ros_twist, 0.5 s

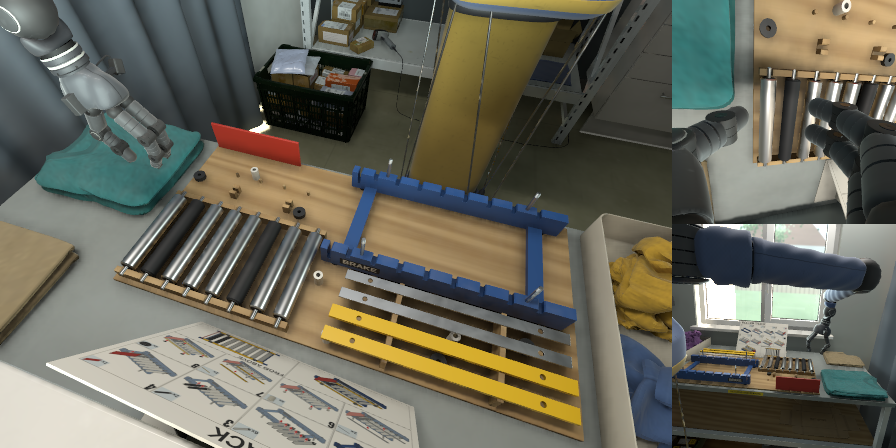R 700 -719 184, 1 24 -97, 5 97 24, 61, tips 0 -49 177, 15 34 178, -15 34 178. Base. Camera 1105 -225 653, -57 -14 -81, -24 97 0

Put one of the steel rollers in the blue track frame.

twist: {linear: {x: 0.055, y: -0.024, z: -0.038}, angular: {x: 0.07, y: -0.01, z: -0.01}}
gripper: {position: 0.038}
thumb: {thumb_x: 0.000, thumb_y: 0.023, thumb_z: -0.002}
index: {index_x: 0.000, index_y: -0.011, index_z: -0.002}
middle: {middle_x: 0.000, middle_y: -0.011, middle_z: -0.002}
cmd_vel: {linear: {x: 0.000, y: 0.000}, angular: {z: 0.000}}
